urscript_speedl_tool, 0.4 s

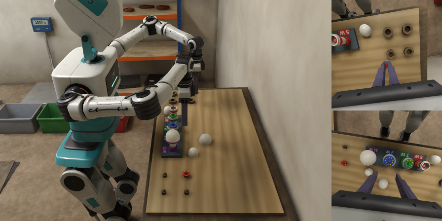R 51 764 1146, 0 100 0, 4 0 100, 66. L 125 799 1464, 1 100 0, 4 0 100, 11. Base. Camera 900, -2 53 85, 100 4 0

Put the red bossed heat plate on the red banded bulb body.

speedl(in_tool([-0.120, -0.010, 0.053, 0.00, 0.00, 0.00]), a=5) # right
rq_move(123) # right
speedl(in_tool([0.131, -0.187, -0.066, 0.00, 0.00, 0.00]), a=5) # left
rq_move(239) # left
set_base([0.000, 0.000, 0.000])
